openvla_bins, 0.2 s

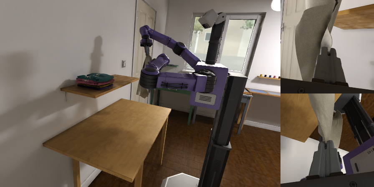R 61 -335 1279, 10 99 -10, 92 -6 39, 2. L 72 -202 1219, -39 11 91, -92 -2 -39, 2. Base. Camera 638, 7 -95 -29

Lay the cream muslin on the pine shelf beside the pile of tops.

128 128 128 128 133 128 0 127 128 128 128 128 128 13 128 128 128
